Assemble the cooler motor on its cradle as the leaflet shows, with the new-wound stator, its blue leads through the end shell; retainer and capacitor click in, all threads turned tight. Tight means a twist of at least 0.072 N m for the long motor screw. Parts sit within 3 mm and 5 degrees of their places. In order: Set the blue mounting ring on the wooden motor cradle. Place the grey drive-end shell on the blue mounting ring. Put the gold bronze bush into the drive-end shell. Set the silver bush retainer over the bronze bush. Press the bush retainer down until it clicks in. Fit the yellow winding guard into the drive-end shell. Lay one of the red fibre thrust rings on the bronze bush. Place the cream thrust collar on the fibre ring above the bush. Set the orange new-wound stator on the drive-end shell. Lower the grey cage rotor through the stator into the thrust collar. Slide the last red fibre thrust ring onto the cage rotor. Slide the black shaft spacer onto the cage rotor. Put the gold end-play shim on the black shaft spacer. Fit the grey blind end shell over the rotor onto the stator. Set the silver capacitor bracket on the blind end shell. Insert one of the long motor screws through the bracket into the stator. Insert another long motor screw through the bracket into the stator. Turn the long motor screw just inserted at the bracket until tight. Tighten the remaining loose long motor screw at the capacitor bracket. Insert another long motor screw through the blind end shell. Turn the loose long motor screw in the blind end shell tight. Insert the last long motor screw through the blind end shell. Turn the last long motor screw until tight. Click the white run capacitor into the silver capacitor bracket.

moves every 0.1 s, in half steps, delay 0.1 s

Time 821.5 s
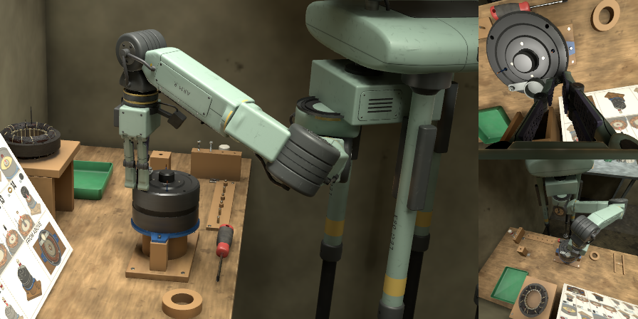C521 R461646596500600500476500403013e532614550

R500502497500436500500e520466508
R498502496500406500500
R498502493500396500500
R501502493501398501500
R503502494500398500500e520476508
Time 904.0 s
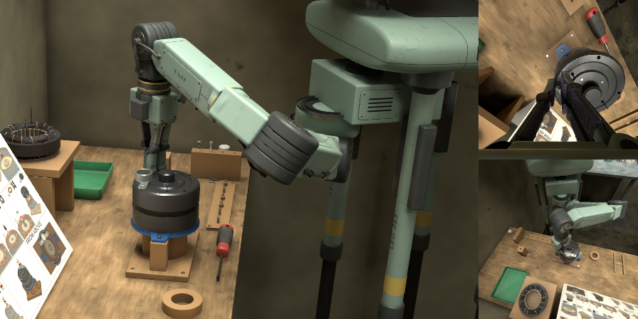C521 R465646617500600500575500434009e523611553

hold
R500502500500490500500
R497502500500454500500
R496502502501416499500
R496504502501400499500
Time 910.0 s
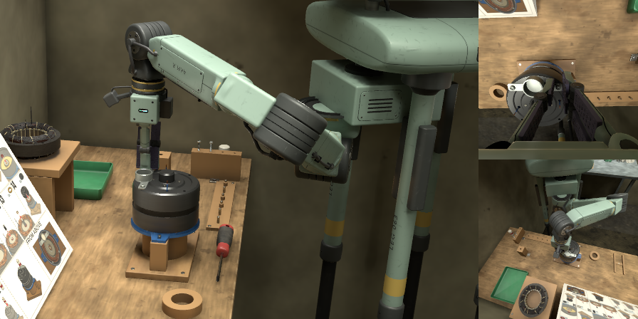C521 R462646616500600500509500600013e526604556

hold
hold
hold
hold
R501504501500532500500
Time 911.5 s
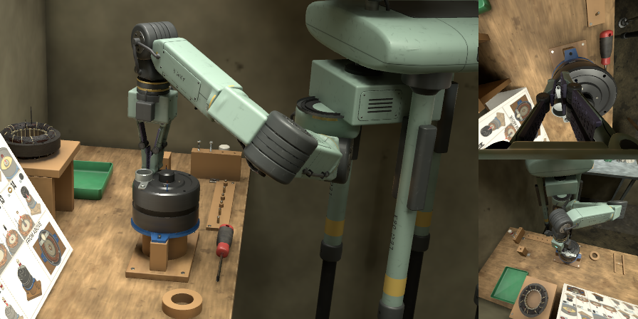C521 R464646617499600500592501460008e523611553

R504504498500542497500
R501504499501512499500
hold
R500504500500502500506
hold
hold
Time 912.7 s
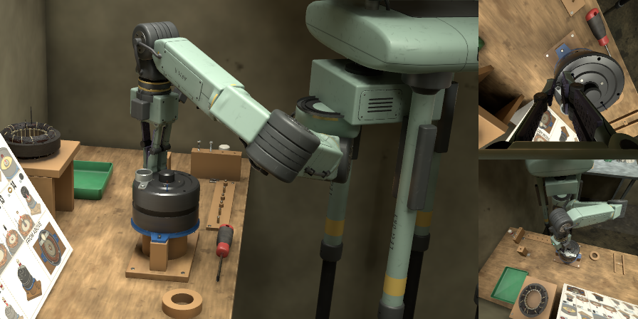C521 R465646617500600500576500435013e523610553

R500504500500470500500
R496502502500424500500e526452513
R493504502501394499500e520456513
R493504502501384499500e510474509
R496502502500414500500e503492503
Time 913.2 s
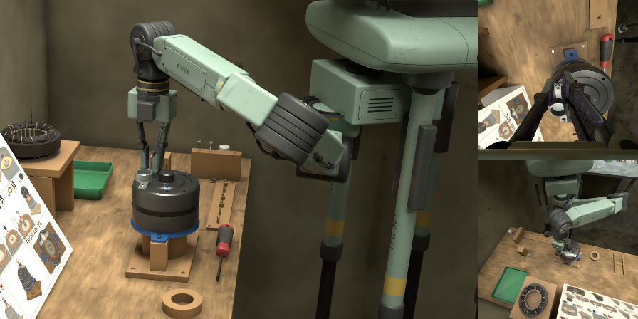C521 R464646617500600500599500487013e527604555

R497502503500458500500
R499504501
R500504500501500501500
hold
R500502500500500500486
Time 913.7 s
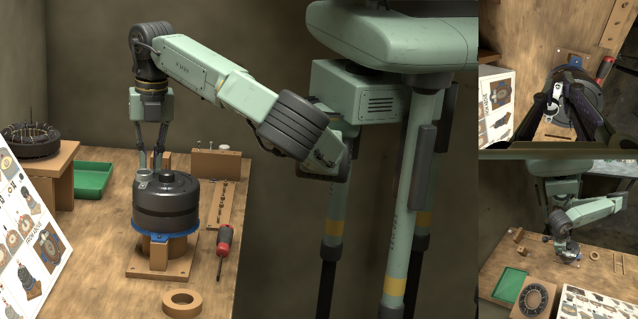C521 R463646617500600500599500517014e527602556

R499504501
R499504501500502500500
hold
R500504500
hold
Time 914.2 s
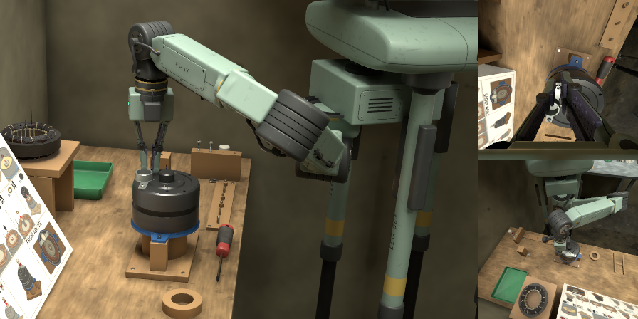C521 R463646617500600500599500517008e527602556

hold
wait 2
R501504501500522500500
R503504500500552500500
R506504500500574500500
R506506500500580500500
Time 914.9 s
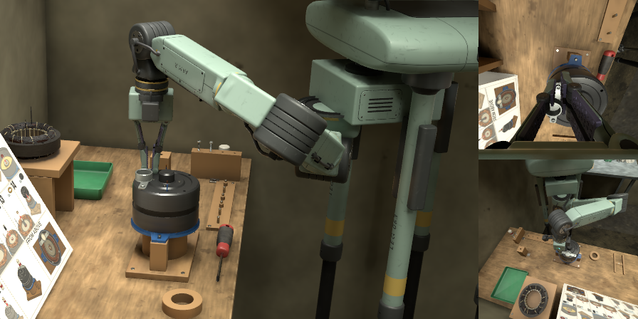C521 R463646617500600500600500500007e525605555

R504506498500580500500e486532492
R504506498501580499500e498514496
R504506498501560499500
hold
hold
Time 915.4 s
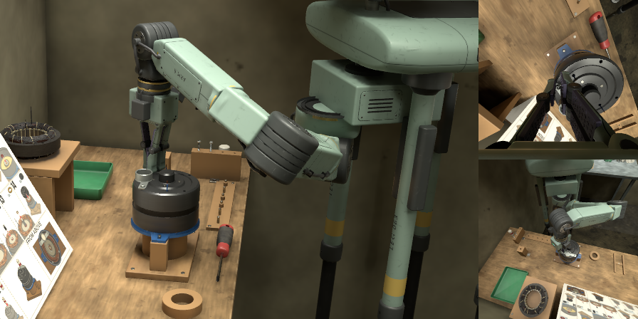C521 R464646617500600500579500438007e523612553

R500506500500504500510
R500504500500504500506
R500504500500494500500
R499504501501452499500
R496504502501408499500e528446514
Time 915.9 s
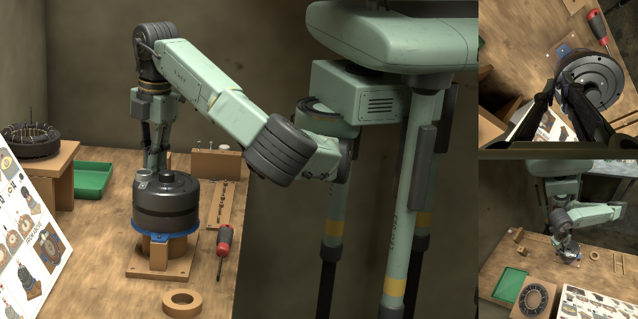C521 R465646617499600500578500437013e523612553

R493504502500388500500e525448514
R493504502500390500500e513470509
R496502502501430501500
hold
R500504503500496500500
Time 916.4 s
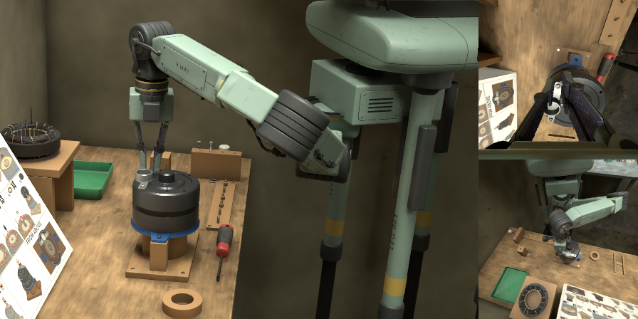C521 R463646617500600500599500515013e527602556

hold
hold
R499504501503502500493
R499504501503502500493
R499504501500502500493
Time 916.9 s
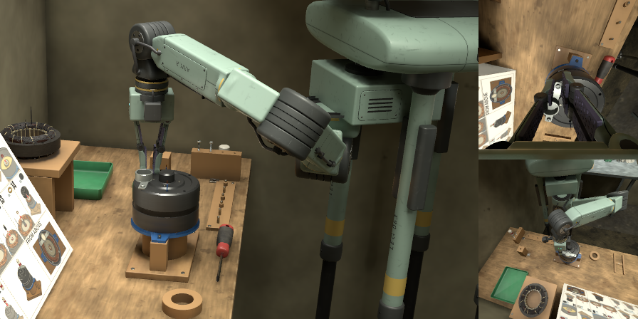C521 R463646617500600500598500517013e527602556

R500504503500502500495
hold
hold
hold
hold
R500504503500506500500
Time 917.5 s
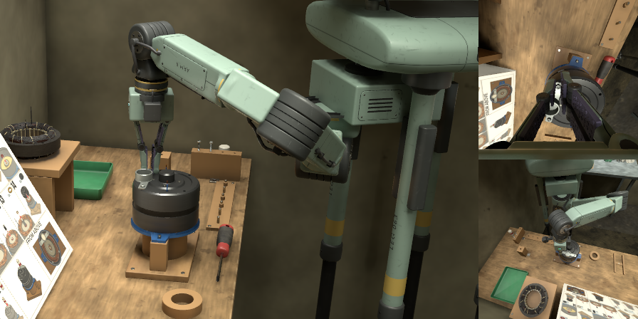C521 R463646617500600500599500517008e527602556

R501504501500534500500
R503504503500564500500
R504506501501578499500
R506506500501580499500
R504506498501580499500e494524492
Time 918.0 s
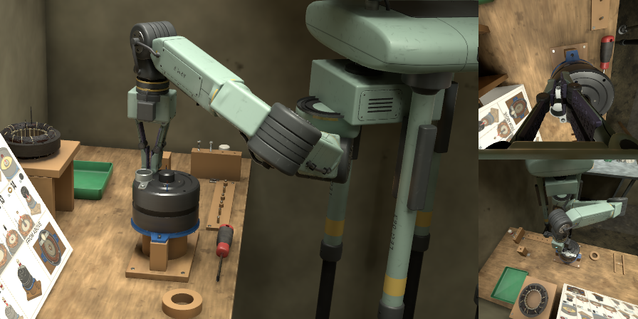C521 R464646617500600500596500473008e524608554

R504506498500576500500e501510496
R501506499500548500500
hold
hold
R500506500
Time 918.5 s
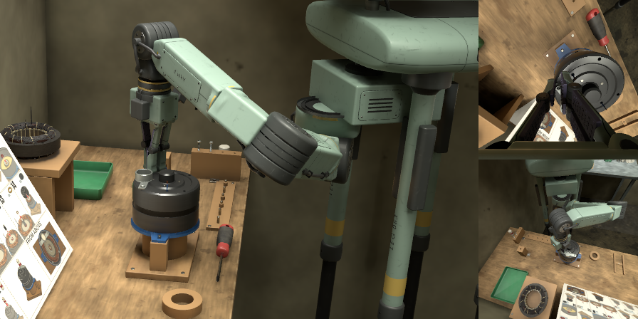C521 R465646617500600500577500436008e522611553

R500506500501502499506
hold
R500504500500494500500
R497504500500454500500
R496504502500410500500
R493504502500388500500e526452513
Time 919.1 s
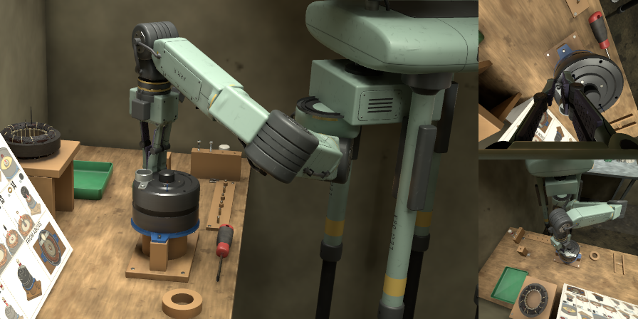C521 R464646617500600500585500447013e524609554

R493504502501392501500e515470511
R496502502501432501500
hold
hold
hold
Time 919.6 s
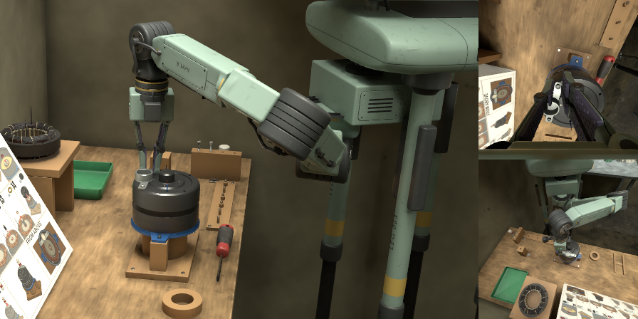C521 R463646617500600500599500517013e528602556

R499504501500502500493
R499504501500500500486
hold
hold
hold
hold
